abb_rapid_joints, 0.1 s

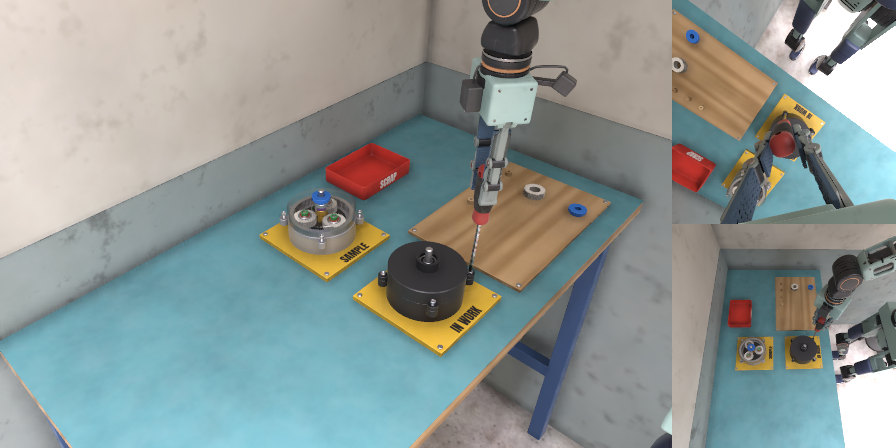R joints -13 12 -10 112 3 56 132, 446 32 1093, 0 0 -100, -77 64 0, 32. Torso joints 417. Base. Camera 83 720 1583, 56 -57 -60, -72 -70 -1
MoveAbsJ [-13.5,11.8,-10.2,111.8,2.5,56.5,131.8], vmax, fine, tool0;
g_MoveTo 31.8;
Set_torso [416.9];
Set_base [0.0,0.0,0.0];

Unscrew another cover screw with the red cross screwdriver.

MoveAbsJ [-11.5,12.2,-7.9,111.8,2.1,56.1,114.7], vmax, fine, tool0;
g_MoveTo 0.2;
